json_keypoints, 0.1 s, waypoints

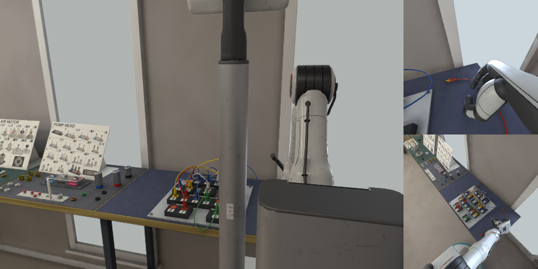R 682 66 877, 38 48 -79, 79 -61 2, 11, tips 25 43 155, 25 90 156, 9 62 105, -14 57 93, -31 56 84. Base. Camera -566 71 1477, 93 26 -26, 27 -96 -2
{"arm": {"points": [636.9, 9.2, 972.5, 670.0, 75.8, 877.1, 694.9, 56.7, 877.5], "thumb": [24.8, 43.1, 154.9], "index": [25.1, 89.7, 156.4], "middle": [8.8, 61.9, 105.0], "ring": [-14.0, 57.4, 93.4], "little": [-30.6, 56.0, 84.0]}, "base": [0.0, 0.0, 0.000]}

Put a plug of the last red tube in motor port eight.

{"arm": {"points": [677.5, 4.7, 976.1, 699.0, 73.8, 879.1, 726.8, 59.3, 880.0], "thumb": [24.8, 43.1, 155.0], "index": [25.3, 90.1, 156.8], "middle": [8.7, 62.0, 105.3], "little": [-30.4, 56.0, 84.1]}, "base": [-0.1, -0.5, 0.000]}
